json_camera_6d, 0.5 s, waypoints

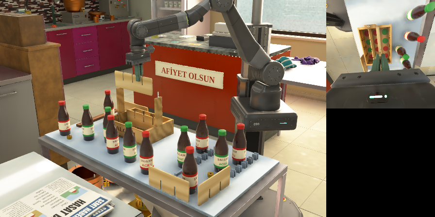R -108 -136 1611, 2 94 35, -67 27 -69, 4. Base. Camera 724, -2 -94 -34
{"arm": {"position": [-0.108, -0.136, 1.611], "rotation": [0.746, 0.216, -0.630, -0.666, 0.271, -0.695], "gripper": 0.004}, "base": [0.000, 0.000, 0.000]}

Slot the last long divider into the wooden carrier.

{"arm": {"position": [-0.106, 0.013, 1.666], "rotation": [0.745, 0.210, -0.633, -0.666, 0.267, -0.696], "gripper": 0.000}, "base": [0.000, 0.000, 0.000]}
